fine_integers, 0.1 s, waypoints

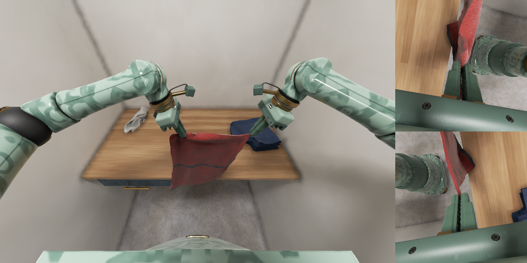R 428 -202 1224, 1 35 -94, 100 0 1, 2. L 425 53 1221, -1 -34 -94, -100 0 1, 5. Base. Head 0 46. Camera 102 0 1560, 70 0 -72, 0 -100 0
42835,-20217,122429,-20290,-20348,-3697,214,42537,5302,122091,20259,-20292,3507,510,0,0,0,-2,7986

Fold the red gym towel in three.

42831,-20199,122399,-20236,-20412,-3734,0,42537,5335,122143,20254,-20305,3483,287,-48,-1,-10,67,7996
